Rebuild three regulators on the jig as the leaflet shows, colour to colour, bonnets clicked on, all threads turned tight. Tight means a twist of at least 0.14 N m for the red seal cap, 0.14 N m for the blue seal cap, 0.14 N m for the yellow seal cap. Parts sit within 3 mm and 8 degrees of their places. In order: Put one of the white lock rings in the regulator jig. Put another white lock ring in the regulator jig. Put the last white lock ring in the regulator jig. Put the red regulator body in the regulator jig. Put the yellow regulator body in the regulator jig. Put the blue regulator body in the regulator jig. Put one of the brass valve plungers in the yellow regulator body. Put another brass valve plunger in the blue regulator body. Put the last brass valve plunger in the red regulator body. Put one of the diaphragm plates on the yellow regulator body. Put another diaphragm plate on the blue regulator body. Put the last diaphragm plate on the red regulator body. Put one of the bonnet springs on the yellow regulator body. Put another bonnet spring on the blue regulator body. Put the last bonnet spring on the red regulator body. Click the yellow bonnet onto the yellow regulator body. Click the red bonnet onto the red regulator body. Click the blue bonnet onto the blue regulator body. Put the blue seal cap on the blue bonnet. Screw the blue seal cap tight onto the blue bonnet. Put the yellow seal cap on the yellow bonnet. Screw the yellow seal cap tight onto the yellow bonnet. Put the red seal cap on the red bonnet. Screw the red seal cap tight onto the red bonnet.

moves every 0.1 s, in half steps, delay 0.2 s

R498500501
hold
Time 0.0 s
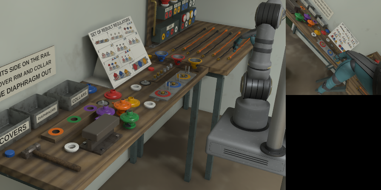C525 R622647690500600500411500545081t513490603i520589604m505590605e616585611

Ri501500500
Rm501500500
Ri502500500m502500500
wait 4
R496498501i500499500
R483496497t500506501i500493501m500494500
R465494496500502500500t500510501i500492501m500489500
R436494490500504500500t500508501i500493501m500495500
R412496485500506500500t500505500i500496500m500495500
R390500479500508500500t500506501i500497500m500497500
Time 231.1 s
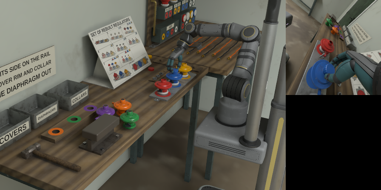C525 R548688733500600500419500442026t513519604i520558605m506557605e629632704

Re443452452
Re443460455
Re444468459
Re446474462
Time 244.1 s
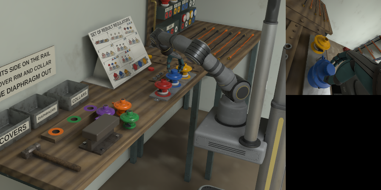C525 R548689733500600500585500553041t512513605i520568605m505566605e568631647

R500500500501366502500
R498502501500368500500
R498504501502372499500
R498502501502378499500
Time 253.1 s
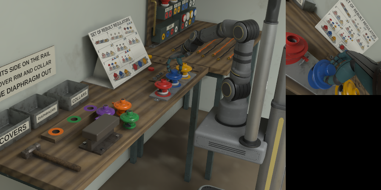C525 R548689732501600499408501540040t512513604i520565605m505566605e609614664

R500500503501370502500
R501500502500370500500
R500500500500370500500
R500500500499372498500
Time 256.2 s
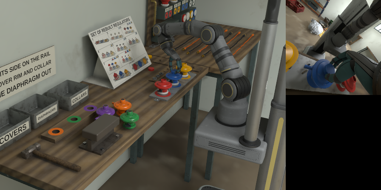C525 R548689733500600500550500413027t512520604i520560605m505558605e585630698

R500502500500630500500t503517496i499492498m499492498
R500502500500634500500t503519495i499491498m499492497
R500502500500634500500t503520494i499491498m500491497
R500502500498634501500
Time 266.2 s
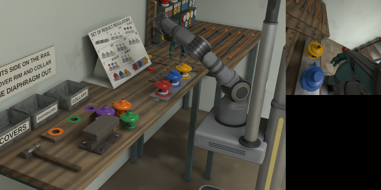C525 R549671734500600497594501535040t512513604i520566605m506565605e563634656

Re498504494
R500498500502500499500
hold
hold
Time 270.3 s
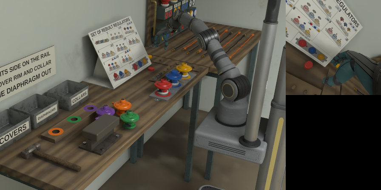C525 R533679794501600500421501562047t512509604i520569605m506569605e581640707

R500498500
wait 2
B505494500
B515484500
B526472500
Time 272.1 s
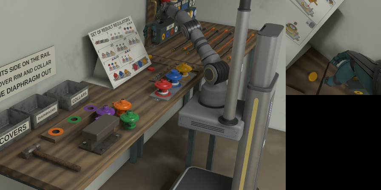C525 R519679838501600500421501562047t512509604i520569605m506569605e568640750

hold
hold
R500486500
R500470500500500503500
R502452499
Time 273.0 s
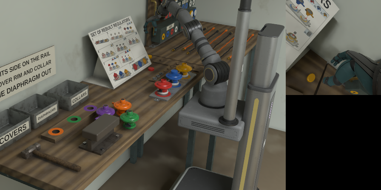C525 R519671837500600500421500562047t512509604i520569605m506569605e569641752

R498612504
R498602501
R500584500
R500560500
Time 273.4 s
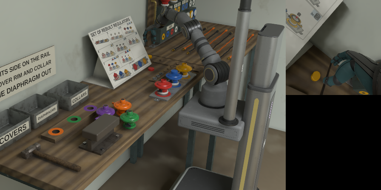C525 R519690838500600500421500562047t512509604i520569605m506569605e567640750

R500540500
R500520500
hold
hold
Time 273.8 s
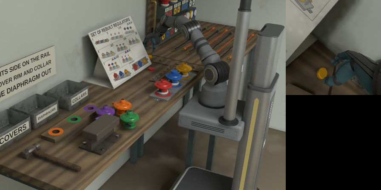C525 R519699838500600500421500562047t512509604i520569605m506569605e567641751

hold
hold
hold
R499498498
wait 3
R500520500
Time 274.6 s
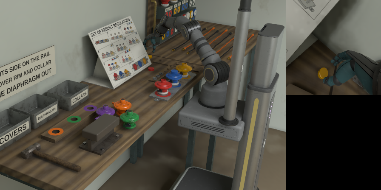C525 R519699838500600500421500562047t512509604i520569605m506569605e567641751

R500540500
R500552500499500498500
R500542500
R500528500
R500514500
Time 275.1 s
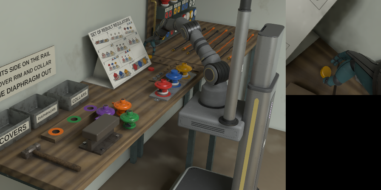C525 R519705838500600500421500562047t512509604i520569605m506569605e566643752

hold
hold
hold
Rt501504500i500497500m500498500
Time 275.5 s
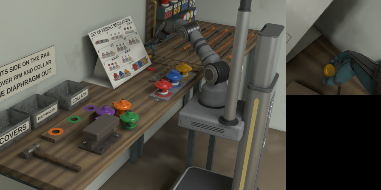C525 R519708838500600500421500562047t512510604i520569605m506569605e566643752

Rt501506500i500495500m500495500
Ri500495500
Rt500505500i500495500m500495500
Rt500504500i500495500m500495500
Rt500504500i500495500m500495500
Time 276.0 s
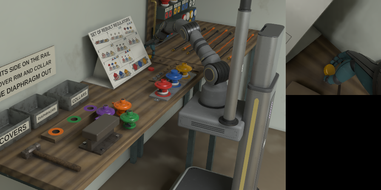C525 R519708838500600500421500562035t513516605i520563605m506564605e566643752

Rt500504500i500495500m500495500
Rt500501500i500495500m500495500
Rt500503500i500498500m500499500
Rt501512497i499496498m500496498
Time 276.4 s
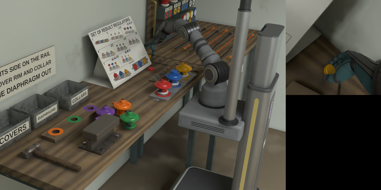C525 R519708838500600500421500562029t513517605i520559606m506559605e566643752

Rt502521494i499493497m499493497
Rt502522493i499491497m499491496
R500496500t501521494i499489498m499490497
R500482500m500489497
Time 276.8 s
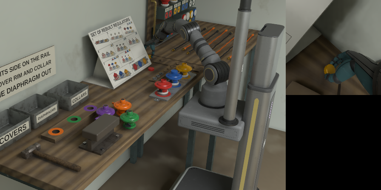C525 R519708838500600500421500562026t513520604i520559605m505560605e566643752

R500462500502498499500
R500434497500488500500
R501412492500476500500
R504402482500464500500
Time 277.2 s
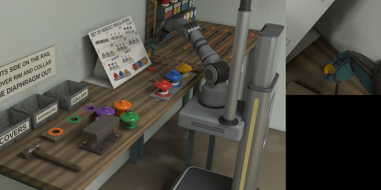C525 R519700837500600500419500559026t513520604i520558605m505559605e567642751

R508404470500458500500
R512416455500454500500
R514432443500452500500
R515452432500452500500
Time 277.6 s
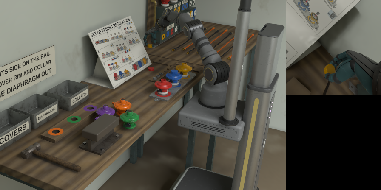C525 R520686833500600500408500540026t513520604i520558605m505559605e571639751

R516466427498452501500e515462470
R518480423497454500500e514462465
R520490422497454500500e514466465
R520500422499454498500
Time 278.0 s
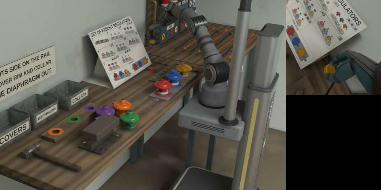C525 R523678821500600501401500512026t513520604i520558605m505559605e574632746

R519504420500452500500
R521506419500452500500
R521506419499454498500
R523506415499454498500
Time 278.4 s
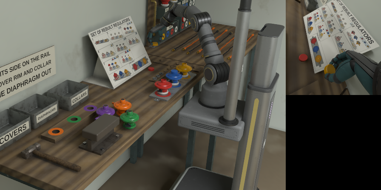C525 R526679806500600501402500483026t513520604i520558605m505559605e578626740

R522508410499454498500
R523508405497454500500
R523510402497456500500
R520514412497464500500
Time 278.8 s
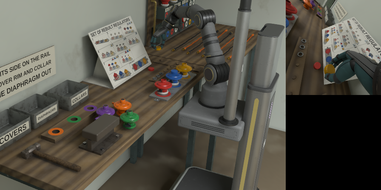C525 R530680791500600501410500456026t513520604i520558605m505559605e581621733

R518516428500476500500
R509512457499488498500
hold
R500502497499498498500
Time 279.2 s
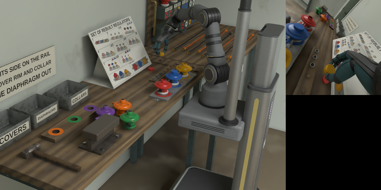C525 R534683777500600501419500441026t513520604i520558605m505559605e585618726

hold
hold
B499500500
B491500500
B476501500
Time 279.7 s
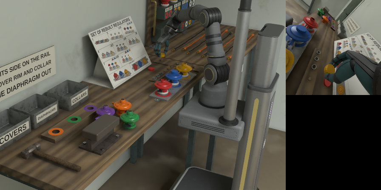C525 R534683777500600500420500440026t513520604i520558605m505559605e585618726

B460501500
B448502500
B443501500
B444502500
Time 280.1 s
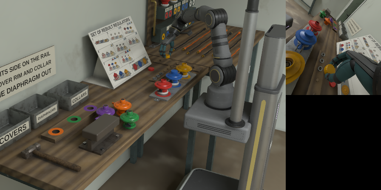C525 R545683770500600500420500440026t513520604i520558605m505559605e597618719

B453501500
B468501500
B485500500
hold
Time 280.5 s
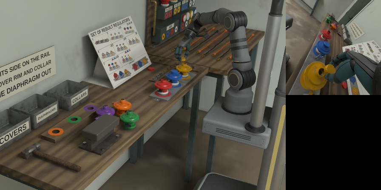C525 R563682761500600500420500440026t513520604i520558605m505559605e614618711

hold
hold
hold
hold
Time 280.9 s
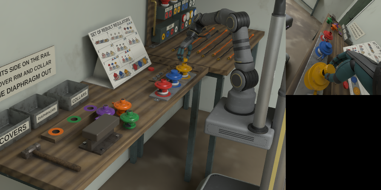C525 R563683761500600500420500440026t513520604i520558605m505559605e614618710

hold
R501494502
R502490503
R502496503
R501504502
hold
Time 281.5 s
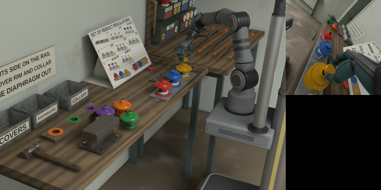C525 R564682761500600500420500440026t513520604i520558605m505559605e614618710

R498504501
hold
hold
hold
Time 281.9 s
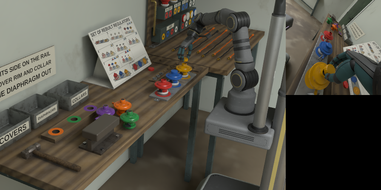C525 R564683761500600500420500440026t513520604i520558605m505559605e614618710

R501508502
R501516502
R501522502
R500520500
R500518500
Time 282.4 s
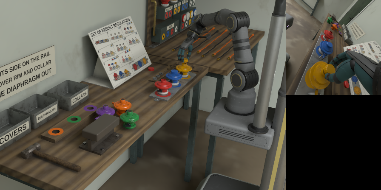C525 R564685762500600500420500440026t513520604i520558605m505559605e614618711

R500514500
R498510501
R498506501
hold
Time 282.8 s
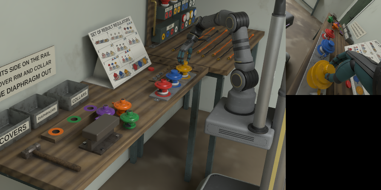C525 R564688762500600500420500440026t513520604i520558605m505559605e614618712

R500502500
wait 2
R498502501500528500500
R498502501500560500500
R500502500500598500500
